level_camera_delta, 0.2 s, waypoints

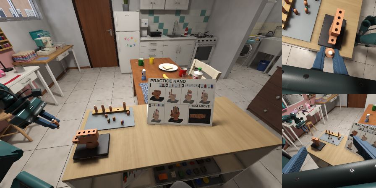R 226 70 122, -67 35 66, 69 -3 72, 110. L -379 385 306, 51 85 10, 18 0 -98, 19. Base. Camera 586, 0 59 81, 100 0 0

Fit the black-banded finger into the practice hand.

R500500500 L485507483499503500481
